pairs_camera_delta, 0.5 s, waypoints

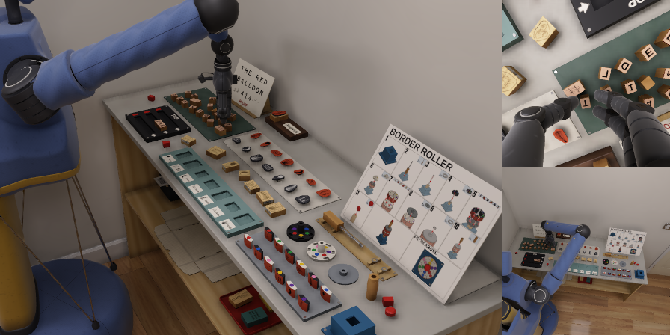R -98 -187 2242, -1 86 52, 0 -52 86, 24, tips 0 -24 177, 15 23 178, -15 23 178. Base. Camera 1065, 0 -85 -52

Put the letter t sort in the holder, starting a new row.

position x=+24 y=+11 z=+4 rotation rx=+0.0 ry=+8.4 rz=+4.5 grip=+1 thumb thumb_x=+0 thumb_y=+0 thumb_z=+0 index index_x=+0 index_y=+1 index_z=+0 middle middle_x=+0 middle_y=+0 middle_z=+0 | base forward=+0 left=+0 turn_left=+0.0
